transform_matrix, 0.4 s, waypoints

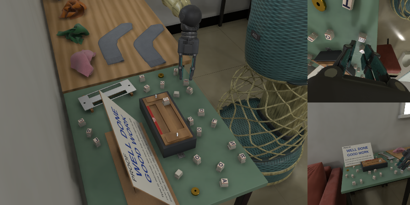R 537 35 66, 20 37 -91, -88 47 0, 26. Camera 973 863 822, -24 -67 -70, -94 35 -2
matrix: -0.429 -0.881 0.198 0.537 -0.798 0.472 0.374 0.035 -0.423 0.003 -0.906 0.066; gripper: 0.026

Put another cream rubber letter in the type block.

matrix: -0.425 -0.881 0.205 0.537 -0.796 0.472 0.378 0.037 -0.430 -0.003 -0.903 0.042
